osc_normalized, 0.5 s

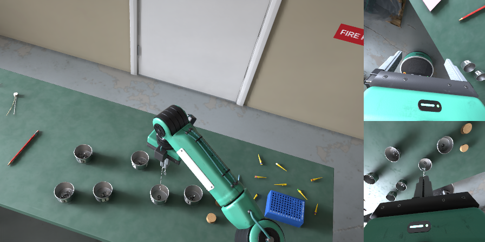R 439 -564 217, 1 0 -100, -87 -49 -1, 2. L 664 7 192, 0 0 -100, 2 -100 0, 110. Camera -33 -263 1138, 51 -36 -78, -47 -88 10

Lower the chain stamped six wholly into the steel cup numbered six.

[-0.003, 0.002, -0.121, 0.000, 0.000, 0.000, 1.00, 0.000, 0.000, 0.000, 0.000, 0.000, 0.000, -1.00]
